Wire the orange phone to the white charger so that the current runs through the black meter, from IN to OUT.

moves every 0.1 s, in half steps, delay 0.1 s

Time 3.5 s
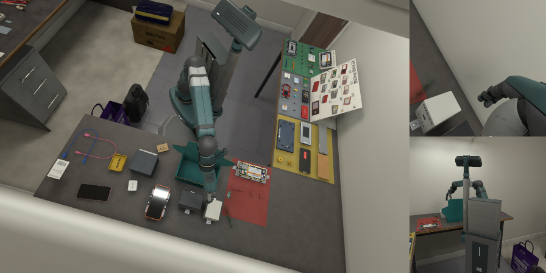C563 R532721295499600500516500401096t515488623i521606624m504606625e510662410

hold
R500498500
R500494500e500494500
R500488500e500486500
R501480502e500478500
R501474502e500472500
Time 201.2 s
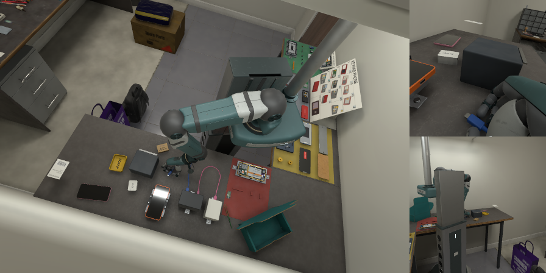C563 R488777323482586453407500536009t518529606i518564608m506544574e493652333

Rt499503500
Rt499502499i500497499
Rt500510496i502489495m500500497
Rt502518491i504482490
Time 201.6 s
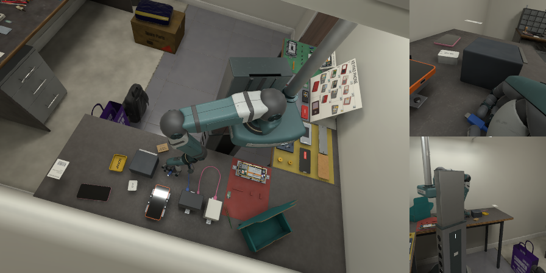C563 R488777323482586453407500536005t518532605i518561607m506544574e493652333

R500502500504498499500t502518491i504483490m500500497
R499500498517484495500t501514493i503486493m500500497
R499500498531470491500t500510495i502490495m500500497
R497500497539460491500t499505497i501493497m500500497
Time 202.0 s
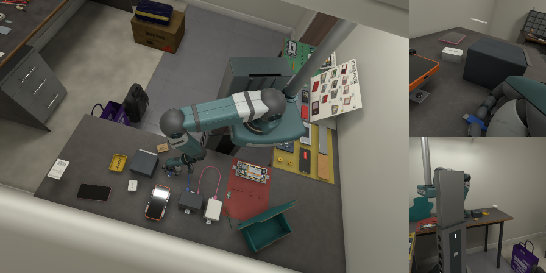C563 R488777323487590459404499528001t519535605i518558606m506544570e493650333

R499500496542454492500t498501499i500498499m500500497
R499502496541450497500t498499500i500499500m500500497
R499502498537450500500t499499500i500499500
R499500498525466501500t500500501i500499500m500500501
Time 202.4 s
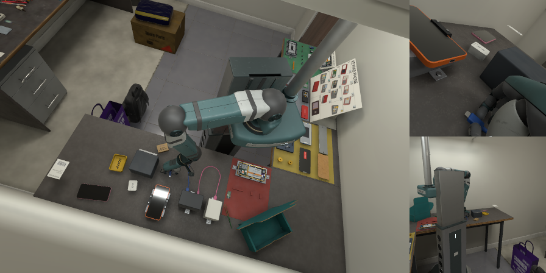C563 R488778323500599485400499494002t518534605i518559606m506544566e493642331

R502502499506490500500t500500501i500501501m500500508
R502502499483522499500t500504499i501498499m500500506
R502502501466546499500t500507497i501494497m500500501
R501502504459552501500t500508497i501492497m500500497
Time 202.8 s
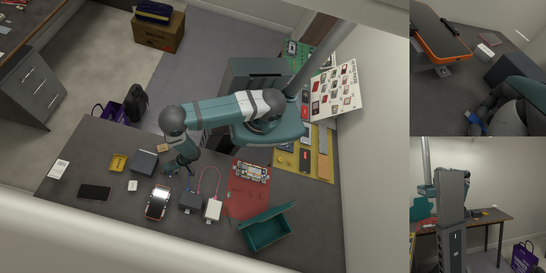C563 R488778323499598480400500501001t518535605i519559607m506543572e493642331

R501502504457550504500i501493497
R503504503458546508500t501506498m500500497
R503504503460540511500t501505498i501495498m500500497
R503504503461536515500t501504499i501496499m500500497
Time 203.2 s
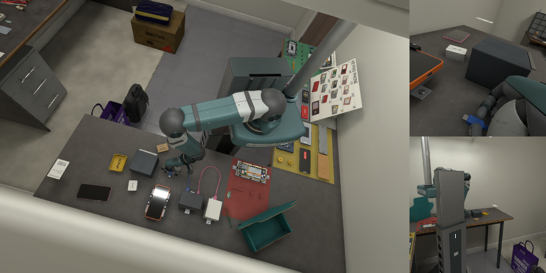C563 R488777323484587454406500534001t518535605i519559607m506543567e493651333

R502504501463530517500t501505498i501494498m500500497
R502504501476518511500t501512494i502488494m500501498
Rt502519489i503482488
Rt503521487i504480486m500501499
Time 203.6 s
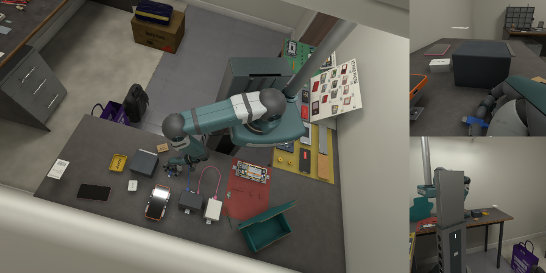C563 R488777323470577443411500546001t518535605i520559607m506544565e494658333

Rt502522487m500501499
Rt503522487
Rm500500499
R500498500
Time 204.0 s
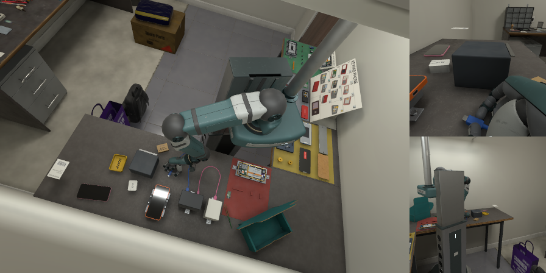C563 R488777323470577443411500546001t519535606i518558607m506545564e494658333

R500492500
R501486498
R505480495500498500500
R511466487506492498500
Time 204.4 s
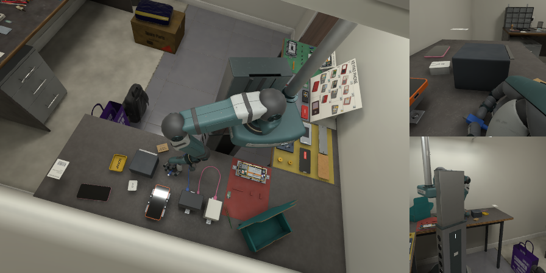C563 R488774322471577443411500546001t519536606i518558607m506545563e494656333

R516454477509484495500
R524450466511480495500
R527454463513476494500
R522466469511480495500
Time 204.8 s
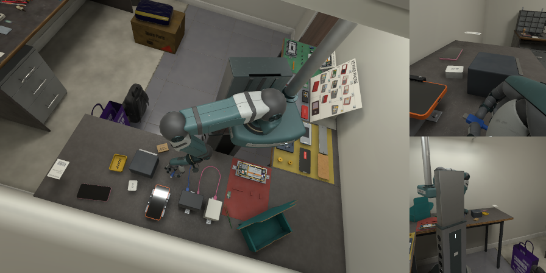C563 R492765317479581446406500535001t519536606i518558607m506545563e494647328

R516478477508486498500
R509490487504492499500
hold
Rt502521485
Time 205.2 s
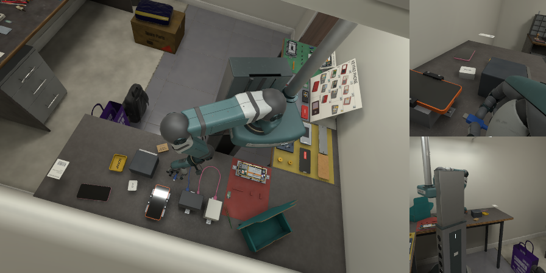C563 R496762314486585449404500527001t519536606i518558607m506545563e495639323

R499500498
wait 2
R493502498502498501500
R484506494503496503500
R471512492505494505500
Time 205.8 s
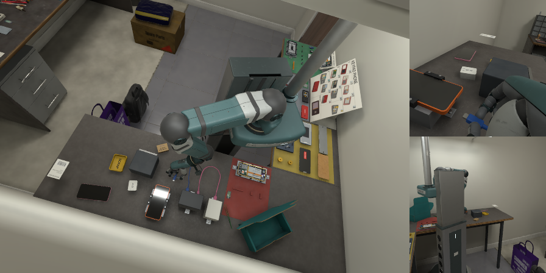C563 R495762313486585449403499525001t519536606i518558607m506545563e495639322

R462516490510490506500
R457518487510488507500
R459516487510490507500
R468512490508492506500
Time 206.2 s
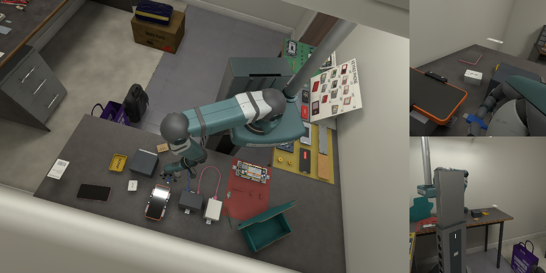C563 R485766310485588455402492517001t519536606i518558607m506545563e495640323

R478508496505496505500
R489504499
hold
hold
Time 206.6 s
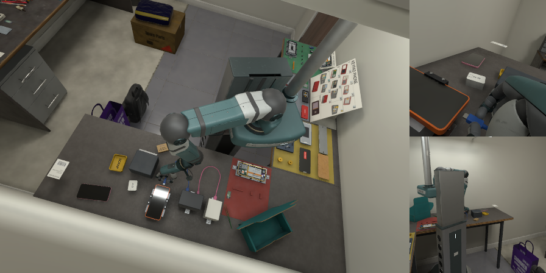C563 R482767310484588456402490515001t519536606i518558607m506545563e495641323

R502500499500500500500
R501500498
R501500498500498500500
R501500498
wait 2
R498502499
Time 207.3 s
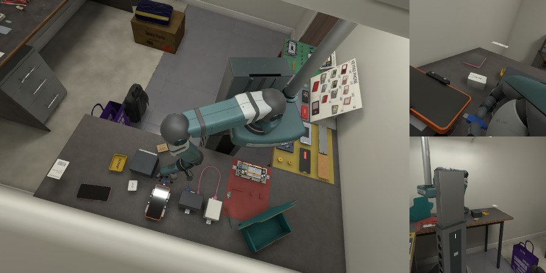C563 R483767309484588456402490514001t519536606i518558607m506545563e495641322

R497502497
R497500497
R499498496
R499500496500498500500t501521485
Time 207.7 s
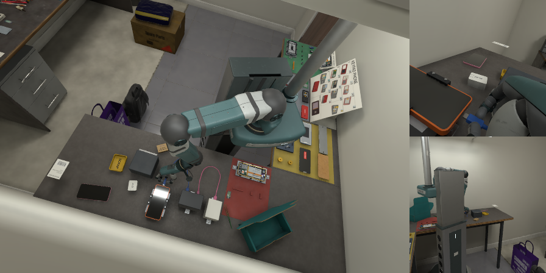C563 R482767308485588456402490514001t519536606i518558607m506545563e495641322

R499500496
hold
R497498497
hold
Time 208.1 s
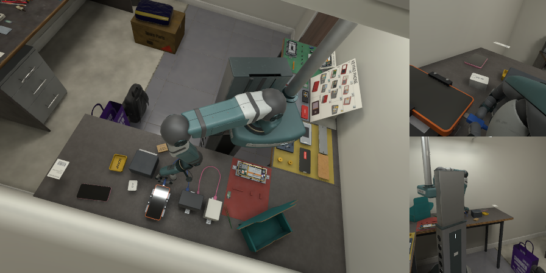C563 R482768308485589456401490514000t519536606i518558607m506545563e495641322

R497500497
R497500497
R497498497501498502500
R497498497
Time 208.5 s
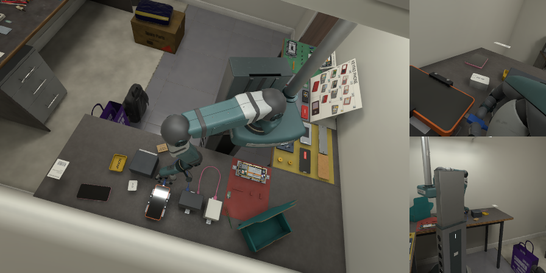C563 R482768307485588456401490513000t518536606i518558607m506545563e496641321

R497500497500500500500
hold
hold
hold
hold
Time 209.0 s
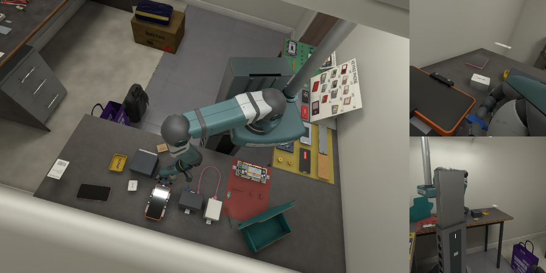C563 R482768307485588456401490513000t518536606i518559607m506545563e496641321

R498498499499502502500
R498498499495502504500
R498498499495504504500
R497498497495504504500
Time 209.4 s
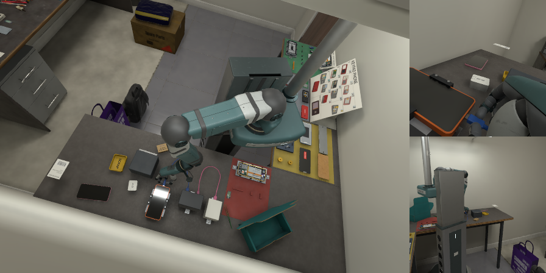C563 R482767307483587454402489515000t518536606i518559607m506545563e496642321

R495498497
R495498495
R497498497500500500500
hold
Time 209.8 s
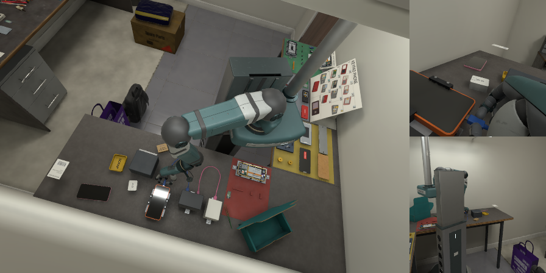C563 R482767307482586453402488516000t517536606i518559607m506545563e496643321

R497500497
R495498495
R495498495
hold
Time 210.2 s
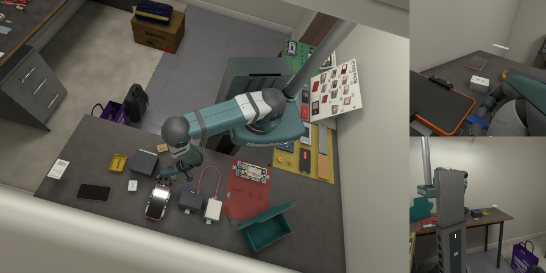C563 R482767307482586453402488516000t517536606i518559607m506545563e496642321

hold
hold
R494498493
hold
R494498493
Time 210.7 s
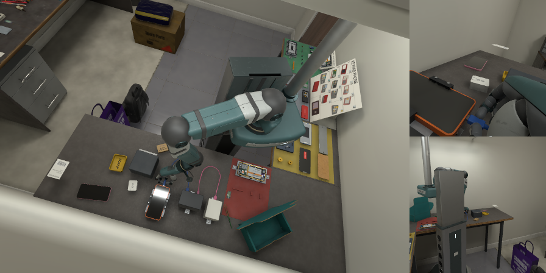C563 R482767306482586452402488515000t517536606i518559607m506545563e496642321

hold
R495498497501500502500
hold
R495500497500500500500
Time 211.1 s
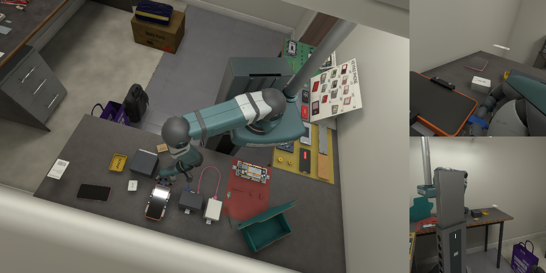C563 R481767306482586452402488515000t517536606i518558607m506545563e496642320

hold
hold
R498500499
R500500500t503517489i503484491
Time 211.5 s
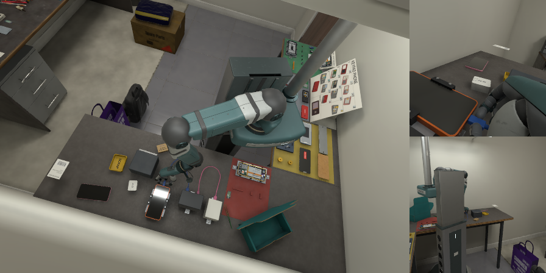C563 R481767306482586452402488515000t517536606i518558607m506545563e496642320

Rt501506497i501494498
Rt500499500i500501500
Rt499496500i499503500
Rt499494502i499505500
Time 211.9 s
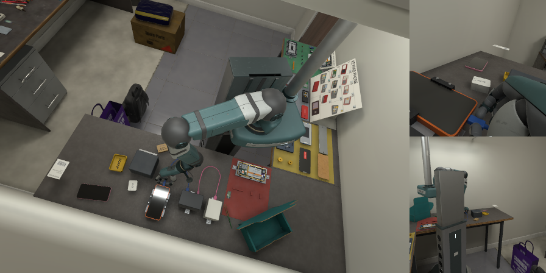C563 R482767306482586452402488515002t517535606i518560608m506545563e496642320

Rt500492501i499506499m500499505
Rt500495500i499505500m500498507
R500500500t501498499i500502500m500499509
hold
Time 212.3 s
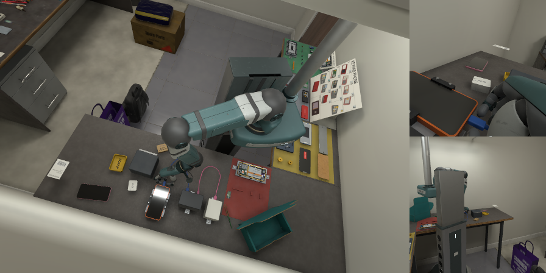C563 R481767306482586452402488515011t517528607i517566607m506543568e496642320

R501494504m500501504
R502486508500502500500
R504470513500504500500
R508452521500504500500m500500501
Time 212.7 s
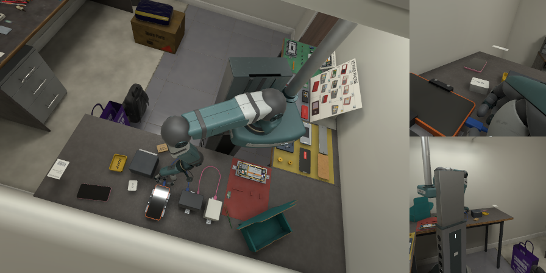C563 R482764307481586453402488516011t517529606i518565608m506544573e496639321

R514432527499506498500
R521420529500508494500
R523422529500508494500
R522432525498508494500
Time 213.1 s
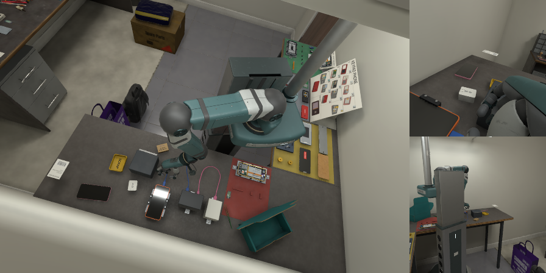C563 R485750313482587454403490521011t517529606i518565608m506544574e495628324

R518452518499506496500
R512470511
R505486505501502498500
hold
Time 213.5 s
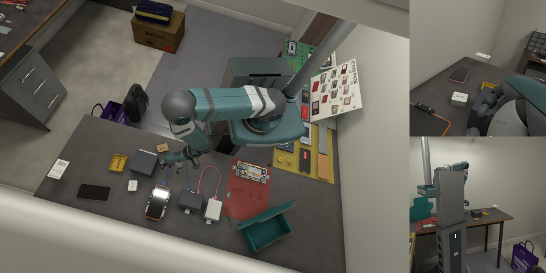C563 R489741317482587454403493524011t517529606i518565608m506544574e497616328

R500500500500500500500
hold
hold
hold
B495500500
